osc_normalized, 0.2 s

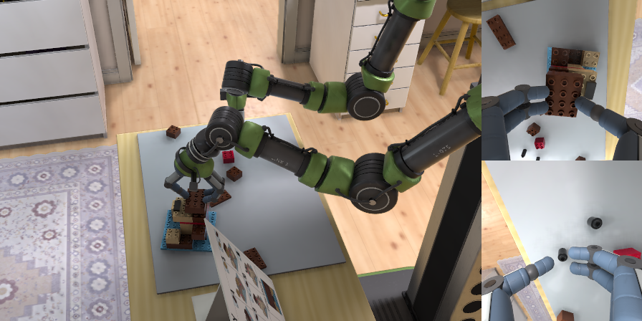R 488 -375 40, 0 0 -100, 14 99 0, 19, tips 0 -18 129, 12 17 131, -12 17 131. L 650 -23 129, 0 0 -100, 97 -24 0, 33, tips 0 26 129, 12 -24 131, -12 -24 130. Base. Camera 733 989 1200, -14 -72 -68, -98 19 0

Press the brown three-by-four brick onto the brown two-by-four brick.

[0.000, 0.000, 0.000, 0.000, 0.000, 0.000, 0.71, 0.000, 0.000, 0.000, 0.000, 0.000, 0.000, 0.000, 0.000, 0.000, 0.004, 0.000, -0.004, 0.000, 0.000, 0.000, 0.72, 0.000, 0.000, 0.000, 0.000, 0.000, 0.000, 0.000, 0.000, 0.000, 0.000, 0.000, 0.000]
